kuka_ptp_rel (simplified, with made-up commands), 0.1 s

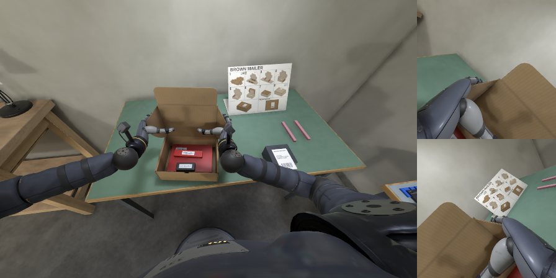R joints 22 37 -54 127 149 76 -23, 538 -126 1056, 83 52 -21, 51 -85 -9, 96, tips 15 -23 117, 21 116 118, 4 117 119, -12 118 115, -28 114 95. L joints 65 49 -94 114 160 44 2, 590 71 1055, 47 -85 -22, -86 -50 8, 96, tips 15 23 117, 21 -117 118, 4 -117 119, -13 -117 115, -28 -114 95. Torso joints 773. Base. Head -13 51. Camera 124 -17 1478, 61 -14 -78, -23 -97 0

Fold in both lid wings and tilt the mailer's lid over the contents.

R: PTP_REL {A1 0.90, A2 -0.27, A3 0.59, A4 -0.22, A5 2.14, A6 0.39, A7 -0.87}
L: PTP_REL {A1 0.23, A2 -0.45, A3 0.06, A4 -0.67, A5 0.33, A6 -0.27, A7 -0.08}
